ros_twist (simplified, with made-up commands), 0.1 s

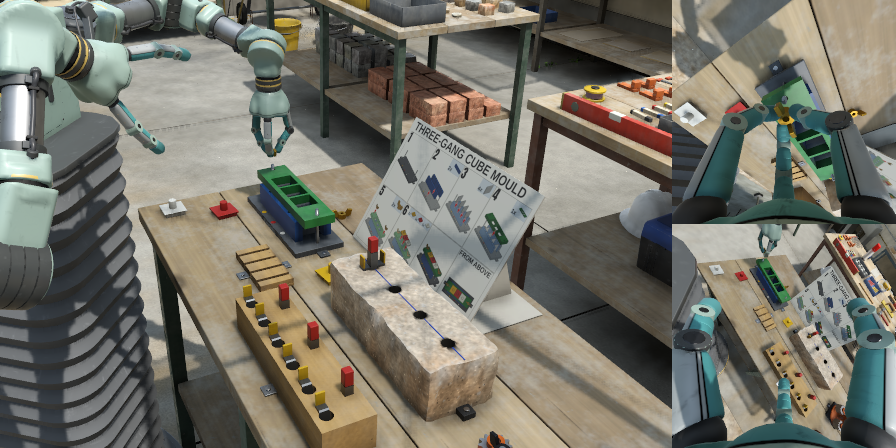R 358 -68 466, 19 79 -58, 97 -23 2, 142, tips 0 -82 147, 71 41 147, -71 41 147. L 345 515 139, 0 1 -100, 76 65 0, 13, tips 0 15 146, 10 -7 146, -13 -8 147. Base. Camera 881 -1011 831, -21 85 -49, 97 24 0

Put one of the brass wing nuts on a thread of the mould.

right_twist: {linear: {x: 0.000, y: 0.000, z: 0.000}, angular: {x: 0.00, y: 0.00, z: 0.00}}
right_gripper: {position: 0.142}
right_thumb: {thumb_x: 0.000, thumb_y: 0.000, thumb_z: 0.000}
right_index: {index_x: 0.000, index_y: 0.000, index_z: 0.000}
right_middle: {middle_x: 0.000, middle_y: 0.000, middle_z: 0.000}
left_twist: {linear: {x: 0.000, y: 0.000, z: 0.000}, angular: {x: 0.00, y: 0.00, z: 0.00}}
left_gripper: {position: 0.000}
left_thumb: {thumb_x: 0.000, thumb_y: 0.000, thumb_z: 0.000}
left_index: {index_x: 0.000, index_y: 0.000, index_z: 0.000}
left_middle: {middle_x: 0.000, middle_y: 0.000, middle_z: 0.000}
cmd_vel: {linear: {x: 0.000, y: 0.000}, angular: {z: 0.00}}
